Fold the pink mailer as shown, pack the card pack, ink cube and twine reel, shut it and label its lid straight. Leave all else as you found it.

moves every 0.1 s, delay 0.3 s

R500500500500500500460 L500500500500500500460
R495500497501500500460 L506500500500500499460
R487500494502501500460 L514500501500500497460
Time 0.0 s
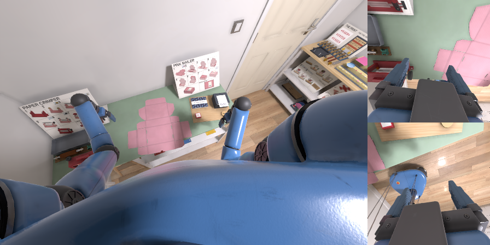C565 R569689332500600500597500522094e548654259 L370690338500600500597500522094e415640272

R473500487503502501500 L529500501501501495460
R458500480504503501460 L546500502501502492460
R448501475506504501460 L557501502501502490460
R444502473506505501460 L561501502502502489460
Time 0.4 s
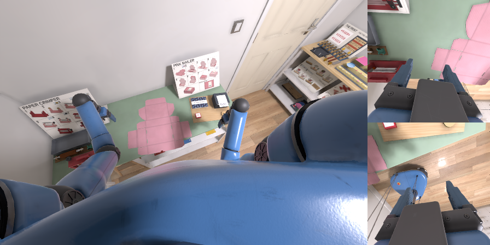C565 R565689330500600502598499521075e547654256 L374690338503600500597497522068e415640271

R444504473506505502461 L563501502502503488468
R445505474506504502500 L562502503501503488500
R446506475506504502500 L561502503501502489500
R447508476506504502500 L559502503502502489500
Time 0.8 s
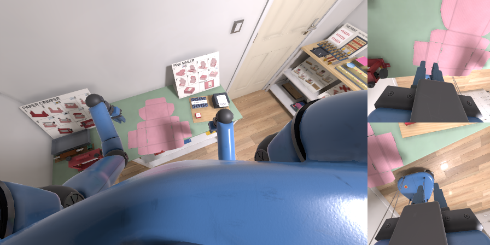C565 R542690320500599510599498515018e548652239 L399690339518598502597482518011e423644268

R448510476506504502500 L559502503502503489500
R448513475505504502500 L561502503502503488500
R453513478504503502500 L562503502502503488500
R466511485 L563503502502503488500
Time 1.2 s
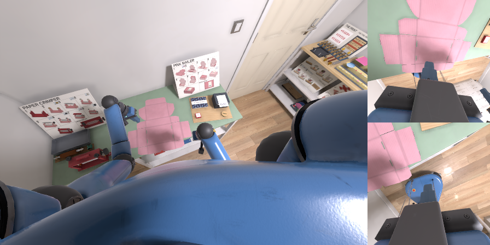C565 R519693309500598520600498508000e561650232 L425691340533594503593467514000e431647264

R479507491 L563503502502503488500
R491503496 L563503502502503488500
L563503501502503489500
L561503501501502491500
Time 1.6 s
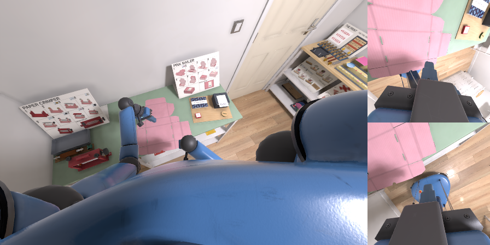C565 R502698301500597525600499505000e568650241 L453692341549587504587451509000e437649261

L553504500501501494500
L538502500
L522502500
L509500501
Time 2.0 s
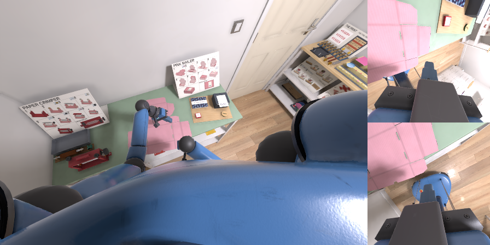C565 R500699300499597524600500505000e567651242 L479694342560580503579439505000e442649260

hold
L500500500
hold
B500503503
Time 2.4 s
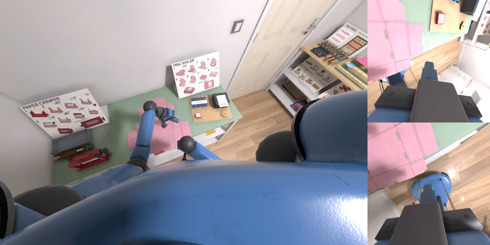C565 R500699300499597524600500505000e567651242 L488695341561579503579438504000e445649260

B501512513
B502526528
B502537540
B502540543
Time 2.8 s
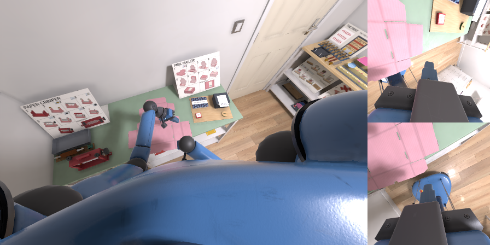C565 R500699300499597524600500505000e567651242 L487695341561579503579439504000e444649260

L493499499 B502535537
B502522524
hold
hold
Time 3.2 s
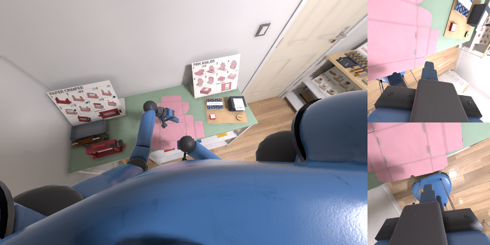C565 R501699300499597524600500505000e571651241 L488695341562579503578438504000e449649260

hold
hold
hold
hold
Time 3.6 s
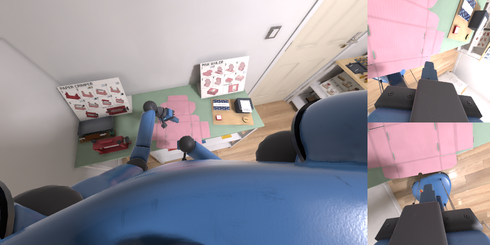C565 R500699300499597524600500505000e566651243 L488695342562579504579438504000e444649260

hold
hold
hold
hold
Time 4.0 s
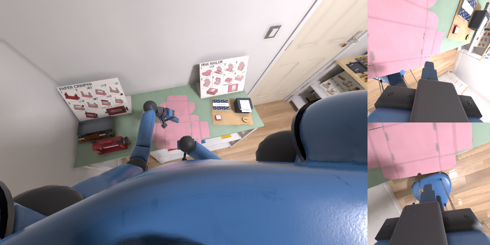C565 R501699300499597524600499505000e569651242 L489695342562579504578438504000e446649260

R501501500 L501501500 B500500500
R498506500e500507500 L498506500e500507500
R497514500e500516500 L496515500e500515500
R498521500e500521500 L498522500e500521500
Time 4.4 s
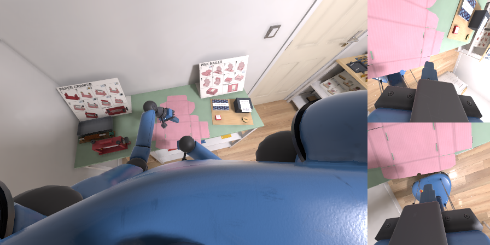C565 R500699300499597524600500505000e566651242 L487695341561579503579439504000e443649260

R500526500e500521500 L501525500e500521500
R502524500e500520500 L502524500e500521500
R502522500e501520500 L502522500e500520500
R500520500e500520500 L500520500e500520500
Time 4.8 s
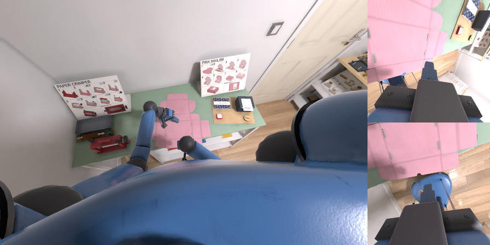C565 R501699301499597524600499505000e568650242 L488696342562579504578438504000e446648260

R499519500e500520500 L499518500e500520500
R499514500e500520500 L499514500e500520500
Re500514500 Le500514500
hold
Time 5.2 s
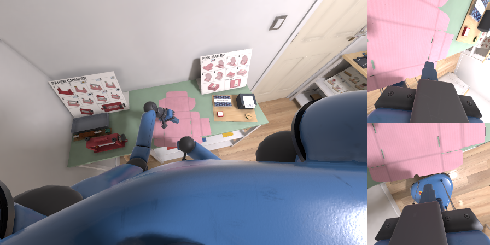C565 R500700300499597524600500505000e567650242 L488697342561579503579438504000e444648260

hold
hold
hold
R494506499 L502505505
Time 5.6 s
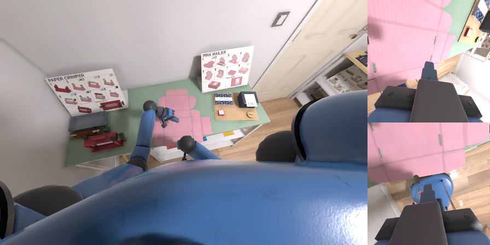C565 R500698300499597524600500505000e567651242 L488694342562579504579438504000e445649260

R490514499 L506513512
R488527499 L508526517
R488536499 L508535517
R493531499 L506532511
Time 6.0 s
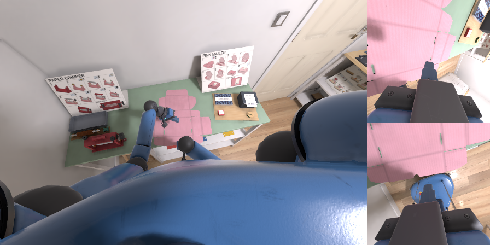C565 R499700300499597524600500505000e567651243 L489696343562579503579438504000e445649261

R497521499 L502522505
R499510499 L500511500
L500503499
hold
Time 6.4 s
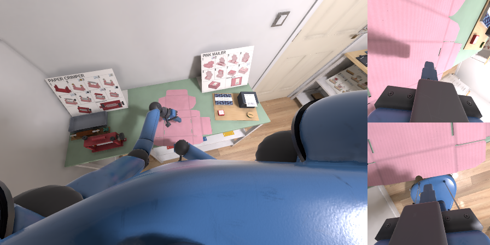C565 R495713300500597524600499505000e564652245 L492709349562579503578438504000e446646269

R501500500
hold
R500502500 L500502501
R500505500 L500505500
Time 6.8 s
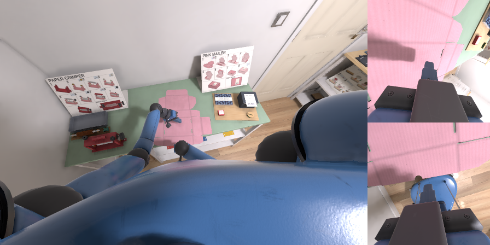C565 R495715300499597524600500505000e564652246 L492711349562579503579438504000e447645270

R500509500 L500508500
R500511500 L499510499
R499510500 L499509499
R499507500 L500507500
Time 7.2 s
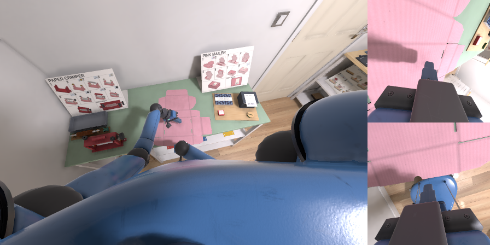C565 R495717300499597524600500505000e564652245 L492713349562579503579438504000e447645270

R500507501 L500505500
R500507502 L500504500
R500506502 L500503500
R500505502 L500503500
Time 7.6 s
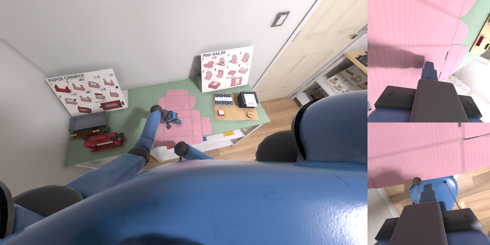C565 R495721300499597524600500505000e564652246 L492716349562579503579438504000e447645271

R500503502 L500503500
R500502501 L500503500
hold
hold
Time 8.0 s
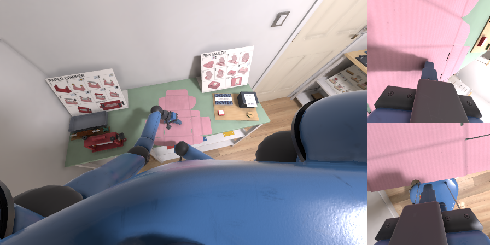C565 R495723301499597524600500505000e563652246 L492718349562579503579438504000e447644272

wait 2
R500500503 L500505499
R500501505 L500507498
R499501506 L500509497
R499500506 L500511496
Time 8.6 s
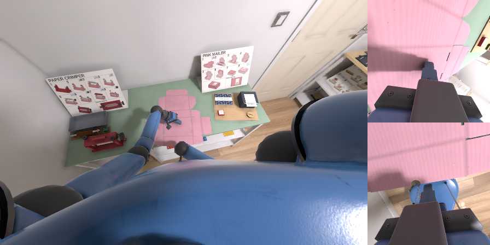C565 R495724301499597524600500505000e563652246 L492718349562579503578438504000e447644273

R500500506 L500512496
R500500506 L500513495
R500496505498500500500
R500491505496500500500
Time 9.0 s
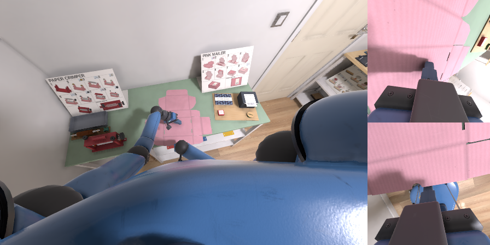C565 R494724304499597524600500505000e561652247 L492718350562578504578437503000e447644273

R500487506493500500500
R500485507490500500500
R499483509487500499500
R499481511487500500500
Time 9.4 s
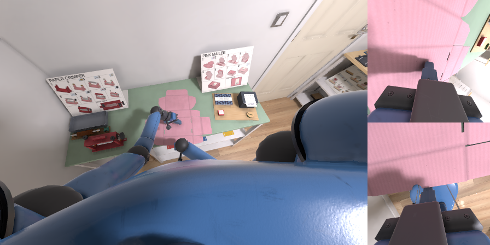C565 R495722305499598521600500505000e560653248 L492718350563578505578437503000e447644274

R497481514492500508500
R496482517497500516500
R496485520500500520500
R496487521500500520500
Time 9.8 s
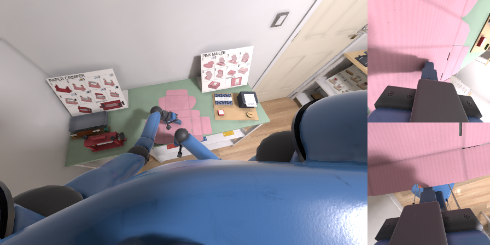C565 R495715306500600502600500505000e553654251 L491718350563578505578437503000e447644274

R496490523500500521500
R496493525500500521500
R497497525500501517500 L500511495
R497499524500501513500 L500510496
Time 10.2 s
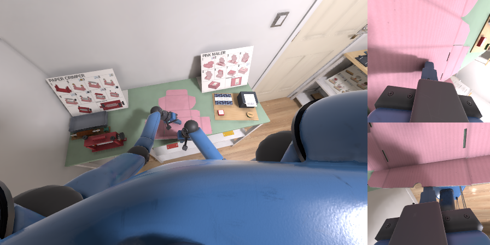C565 R493708312473596498596527505000e553653247 L491718350563578505578437503000e446644274

R498502523500500505500 L500509497
R498506522500500497500
R498510520501500494500 L500508497
R498512518501500494500 L500508498
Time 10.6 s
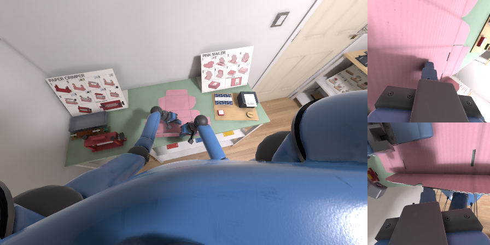C565 R492706321449586497586551504000e550654248 L491718350563578505578437503000e447644273

R499515515501500494500
R499516512501500495500
R499516510500501496500
R499518509 L500508498
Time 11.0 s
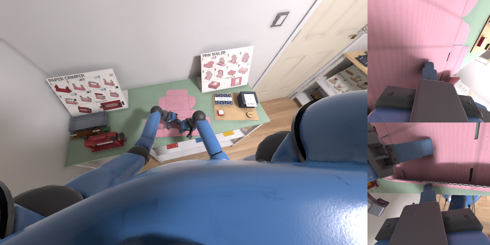C565 R491709329454589497589546505000e547654256 L491718350562578504578437504000e447644273

R499519508
R499519508
R499519507
R499520507
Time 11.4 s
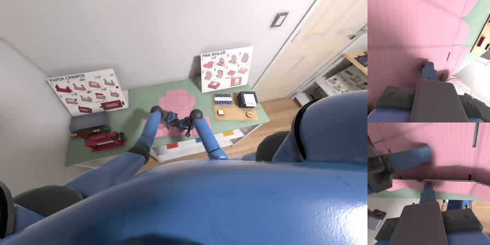C565 R491712332458591498591542505000e546654261 L491718351562578505578438503000e446644275

R499520507
hold
hold
R499513504
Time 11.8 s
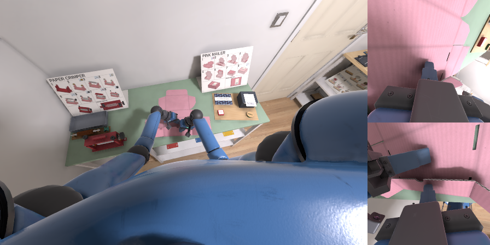C565 R491714333458591498591542505000e545654262 L491718351562578505578438503000e446644275

L500508498
hold
hold
hold
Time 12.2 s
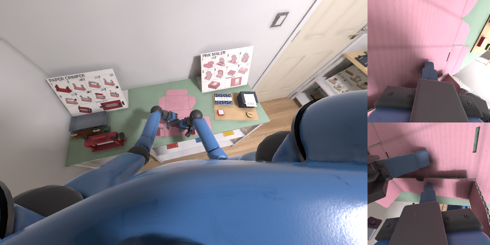C565 R491715333458591498591542505000e545654262 L491718351562578505578438503000e446644275

hold
R499511504
R499503505
R500492506
R500478509
R501467511
R505464508 L500505499
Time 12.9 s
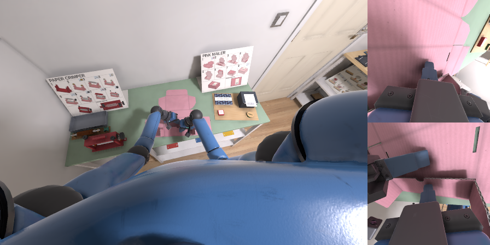C565 R491714333459591497591541505000e545654261 L492718350562578505578438504000e447644274

R511465504 L500501500
R520472500 L500491500
R528480496500501500540 L498479500499500501540
R533487493499507499540 L487467497499498501540
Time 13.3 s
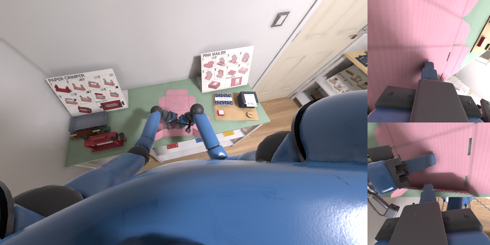C565 R492702335459591498591541504000e545654262 L492718349562578504578438504000e447644273

R534492491497515499540 L475463492498494501540
R529495490495527498540 L470467488494480502540
R524497491493537497540 L470474485488465503540
R521499491492541496535 L469479481486458504540
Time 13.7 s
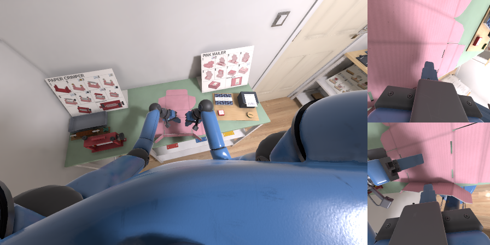C565 R504692333460591499591540500000e547654257 L489709348561579504579439506000e446646268

R521500490492542496500 L468483478485456505527
R520500488492543497500 L469487476485456505500
R520501487492543497500 L469490474485456505500
R518504486492542497500 L469494472486456505500
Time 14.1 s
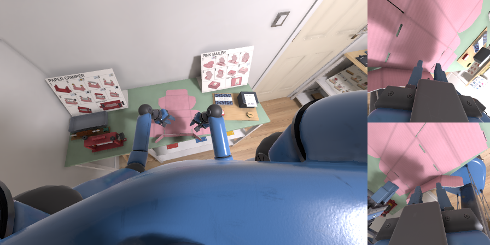C565 R515690330465593510580535452044e549654247 L476697343552583518569446548038e443652252

R516506485492543496500 L470498470486456505500
R511510484492543496500 L471502468485456505500
R505514484492542497500 L474506467485456505500
R497516488493541497500 L482513469486457505500
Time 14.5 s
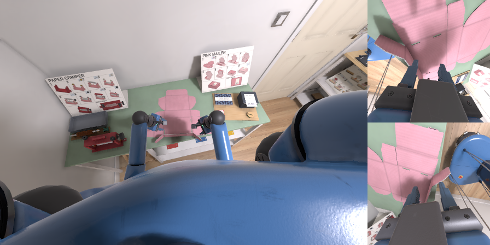C565 R524691324479596516535523409050e550652238 L462692331530592526525466591051e442654237

R491516492493539497500 L490519472487460505500
R490511496495529498500 L499518482490471504500
R493507499496518499500 L505512493493482502500
R496503500498509500500 L505506499496491501500
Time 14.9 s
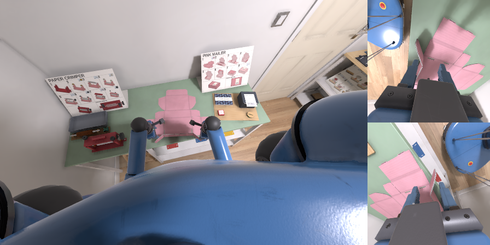C565 R526696318494599513474511404050e554651235 L452694318508598519464486592051e442654229

R499501500 L502502500
R500500499500500500500
hold
hold
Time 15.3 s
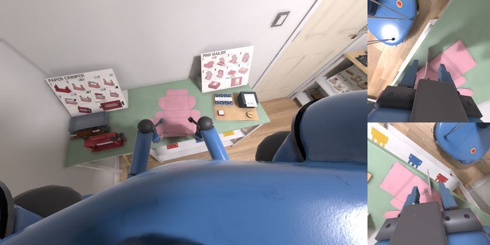C565 R523700316500600509446507416050e555652238 L452700313500600509437493578051e442654229

hold
R500505500 L500505500501500500500
R501510500501500500500 L501510499
R501518500502500500500 L501518499501500500500
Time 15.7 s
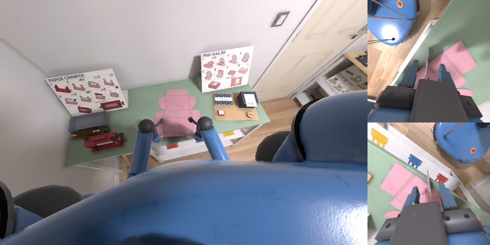C565 R523700316500600509446507416050e555652239 L452700313500600508437493577051e442654230

R501522500502500500500 L501522501502500500500
R501519501502500500500 L501519501502500500500
R500513502 L501513501502500500500
R500507501 L500507500
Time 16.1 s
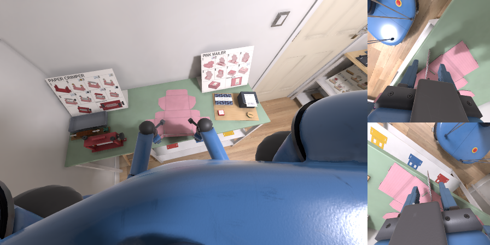C565 R523704316500600510446508417050e555652237 L453705312500600510437492577051e442654228

hold
hold
R500499500501500500460 L500499500500500500460
R500499500501500500460 L500499500500500500460
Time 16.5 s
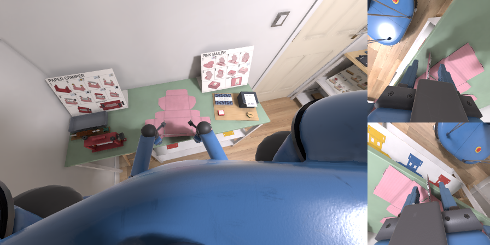C565 R523711317500599512446510417050e555652237 L453711313500599512437490577051e441654227

R500500500500500500460 L500500500500500500460
R500500500 L500500500500500500460
R500500500500500500466 L500500500500500500468
hold
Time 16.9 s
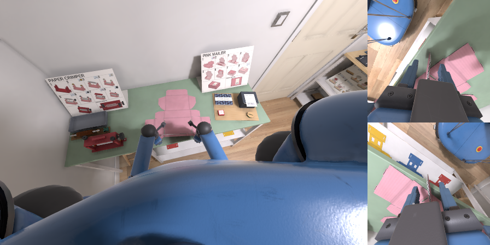C565 R523711317500599513446510417041e556652236 L453711313500599512437490577039e441654227

hold
hold
hold
hold
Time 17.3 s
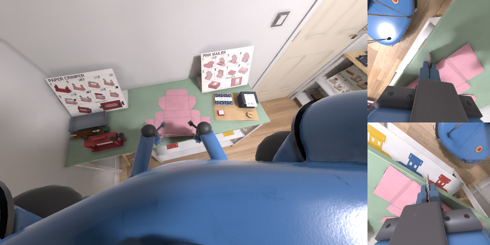C565 R523711317500599512446510417004e556652236 L453711313500599512437490577003e442654227

R501499504500491499500 L499499502499507501500
R502499508499481498500 L497499505499516502500
R502499515499467497500 L495499509498529503500
R502498521499456496500 L494498514498539504500
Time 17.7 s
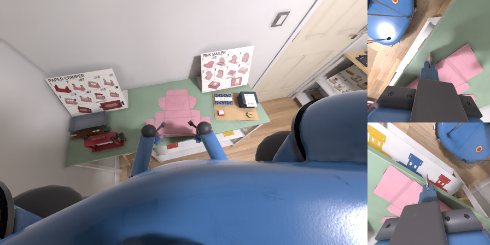C565 R524711317500599512447510416002e556652236 L453711313499599512438490578002e441654227

R498498524499451495500 L496498516498544505500
R495498524499449496500 L498498516498545505500
R491499522499449496500 L502499516497545504500
R487499521499450496500 L504499516497545504500
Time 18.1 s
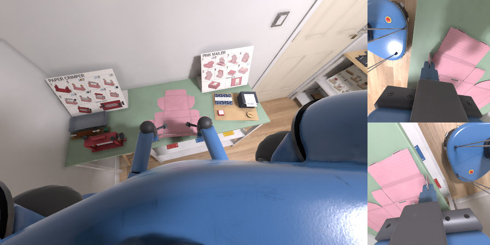C565 R525710324499600510498510400002e552653242 L450710318499599510480490597002e442654231

R484499519499450496500 L507499514498545504500
R482499517499450497500 L510500513498544503500
R480500514499450497500 L512500512498544503500
R478500510500450497500 L513500509499544503500
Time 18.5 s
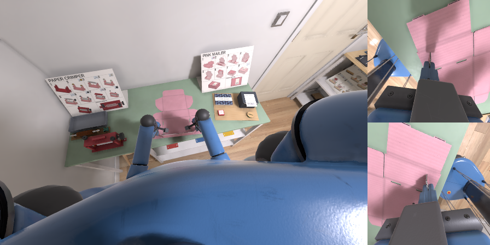C565 R521709333499600507568506427002e548654252 L451709324500600507547494588002e443654240

R478500506500450498500 L515500506499544503500
R478500502500450498500 L516500503500544503500
R479500499501450498500 L516500501500544503500
R481500495501450498500 L516500498500544503500
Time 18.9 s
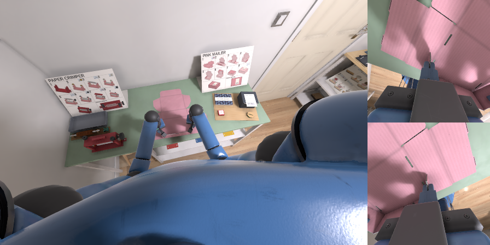C565 R513709338499600505600501495002e545654261 L456709329500600505592498539002e444653246

R484501491500452498500 L516501495500544503500
R487501487500452497500 L515501493500546503500
R491501484500452497500 L514501490500547503500
R494501484500454497500 L512501488500546502500
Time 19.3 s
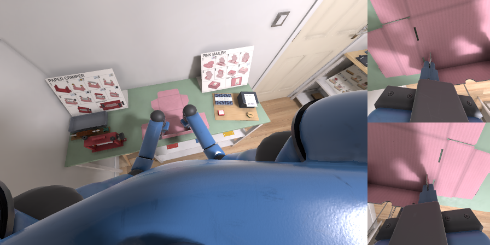C565 R504709337499600505576497565002e543653264 L463709328499600505596502473002e446652248

R497501486500461498500 L508501488500539502500
R500501488500469498500 L505501490500531502500
R501501490499477498500 L503501493500523501500
R500501494499482499500 L502501496500517500500
